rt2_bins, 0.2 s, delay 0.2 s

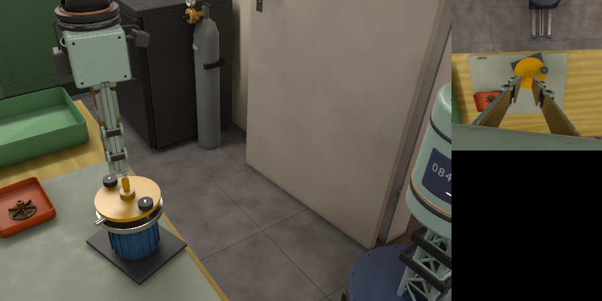R 878 -234 238, 0 0 -100, 17 99 0, 32. Camera 1039 391 671, -44 -70 -57, -84 54 0

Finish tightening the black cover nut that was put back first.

0 130 120 126 128 128 184 209
